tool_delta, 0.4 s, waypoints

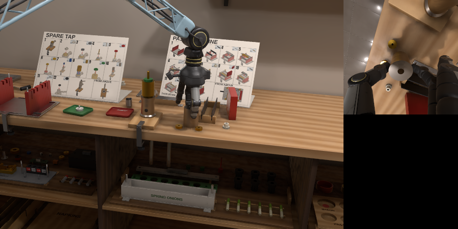R 91 533 1472, 0 100 2, -19 -1 98, 51, tips 0 -38 175, 30 105 172, 0 36 178, -30 95 176. Camera 600, 1 35 94, 100 -3 0

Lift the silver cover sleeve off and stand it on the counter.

R500500500500500500485t500533489i500503497m500452479r500500500
